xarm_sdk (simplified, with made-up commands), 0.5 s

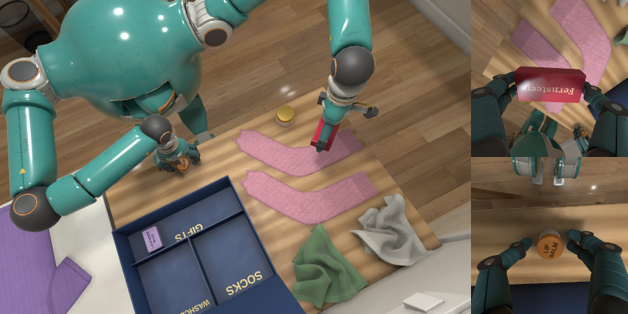R 298 21 25, -1 0 -100, -10 100 0, 55, tips 0 -37 145, 12 36 147, -12 36 147. L 422 421 182, 1 0 -100, 71 -71 1, 94, tips 0 56 146, 12 -55 147, -12 -55 147. Base. Camera 689 143 852, -39 5 -92, 34 94 -9
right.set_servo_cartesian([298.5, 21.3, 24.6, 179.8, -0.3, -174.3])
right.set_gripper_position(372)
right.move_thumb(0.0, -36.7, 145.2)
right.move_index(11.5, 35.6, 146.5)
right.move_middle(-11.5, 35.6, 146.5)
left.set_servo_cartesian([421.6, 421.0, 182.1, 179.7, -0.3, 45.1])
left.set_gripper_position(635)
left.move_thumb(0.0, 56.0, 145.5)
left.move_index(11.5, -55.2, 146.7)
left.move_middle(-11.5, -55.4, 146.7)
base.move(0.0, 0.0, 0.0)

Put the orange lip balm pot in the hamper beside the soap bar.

right.set_servo_cartesian([298.5, 21.3, 24.9, 179.8, -0.3, -174.3])
right.set_gripper_position(116)
right.move_thumb(0.0, -22.7, 144.4)
right.move_index(11.5, 22.9, 146.1)
right.move_middle(-11.5, 22.8, 145.8)
left.set_servo_cartesian([421.5, 420.9, 182.3, 179.7, -0.3, 45.1])
left.set_gripper_position(535)
left.move_thumb(0.0, 42.7, 145.9)
left.move_index(11.5, -44.8, 147.1)
left.move_middle(-11.5, -45.0, 147.2)
